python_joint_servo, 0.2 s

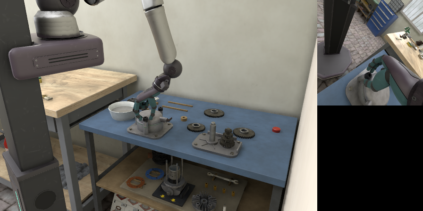R joints -7 79 -16 92 -127 -55 -4, 376 28 92, 1 1 -100, -71 70 0, 27, tips 15 26 124, 23 68 125, 7 68 126, -10 40 66, -22 39 59. Torso joints 950. Base. Camera -254 -799 572, 60 70 -38, 76 -65 -1
arm.servo_j([-0.129, 1.377, -0.274, 1.609, -2.212, -0.955, -0.077])
arm.gripper.move(0.027)
arm.move_thumb(0.015, 0.026, 0.124)
arm.move_index(0.023, 0.068, 0.125)
arm.move_middle(0.007, 0.068, 0.126)
arm.move_ring(-0.010, 0.040, 0.066)
arm.move_little(-0.022, 0.039, 0.059)
torso.move(0.950)
base.move(0.000, 0.000, 0.000)

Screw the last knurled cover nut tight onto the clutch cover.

arm.servo_j([-0.284, 1.400, -0.325, 1.542, -2.436, -0.998, -0.200])
arm.move_index(0.023, 0.067, 0.126)
arm.move_middle(0.006, 0.067, 0.125)
arm.move_little(-0.021, 0.039, 0.059)
